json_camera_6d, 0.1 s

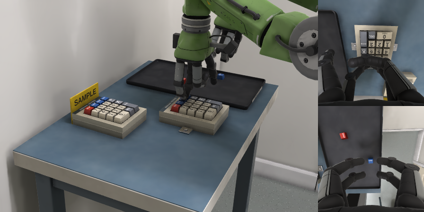R 168 -129 1150, -16 86 49, 44 -39 81, 24, tips 18 -20 131, 18 20 131, -18 20 130, -18 -20 131. L 75 -25 953, -1 90 44, -44 39 -81, 45, tips 18 -29 102, 18 -89 139, -18 -6 147, -18 6 147. Base. Camera 452, 2 -90 -44
{"right": {"position": [0.168, -0.129, 1.150], "rotation": [-0.883, -0.345, 0.317, 0.442, -0.386, 0.810], "gripper": 0.024, "thumb": [0.018, -0.020, 0.131], "index": [0.018, 0.020, 0.131], "middle": [-0.018, 0.020, 0.130], "ring": [-0.018, -0.020, 0.131]}, "left": {"position": [0.075, -0.025, 0.953], "rotation": [0.897, 0.203, -0.392, -0.441, 0.389, -0.809], "gripper": 0.045, "thumb": [0.018, -0.029, 0.102], "index": [0.018, -0.089, 0.139], "middle": [-0.018, -0.006, 0.147], "ring": [-0.018, 0.006, 0.147]}, "base": [0.000, 0.000, 0.000]}

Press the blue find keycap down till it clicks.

{"right": {"position": [0.165, -0.129, 1.151], "rotation": [-0.884, -0.343, 0.318, 0.442, -0.386, 0.810], "gripper": 0.024, "thumb": [0.018, -0.020, 0.131], "index": [0.018, 0.020, 0.131], "middle": [-0.018, 0.020, 0.130], "ring": [-0.018, -0.021, 0.131]}, "left": {"position": [0.078, -0.039, 0.959], "rotation": [0.898, 0.188, -0.399, -0.440, 0.388, -0.809], "gripper": 0.045, "thumb": [0.018, -0.029, 0.102], "index": [0.018, -0.090, 0.139], "middle": [-0.018, 0.000, 0.144], "ring": [-0.018, -0.001, 0.144]}, "base": [0.000, 0.000, 0.000]}
